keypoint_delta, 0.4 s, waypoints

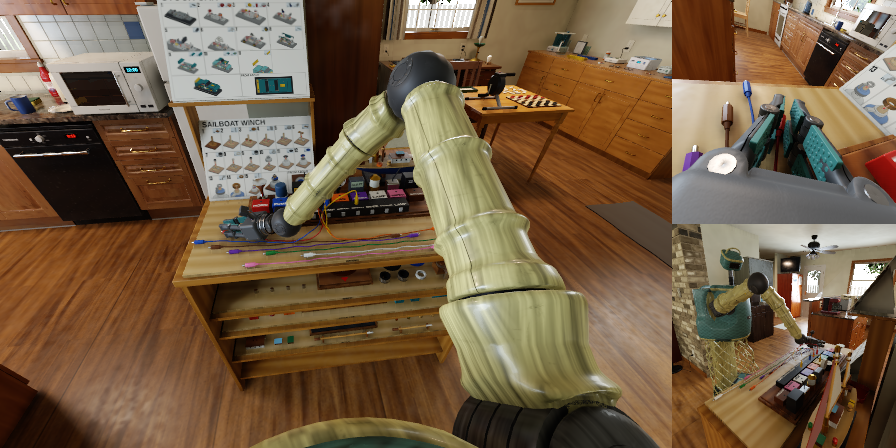R -347 578 680, -89 34 29, 31 0 95, 11. Base. Head -29 39. Camera 620, 0 64 77, 100 0 0

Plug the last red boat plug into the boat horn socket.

R503473512501501491490499472 B500500500
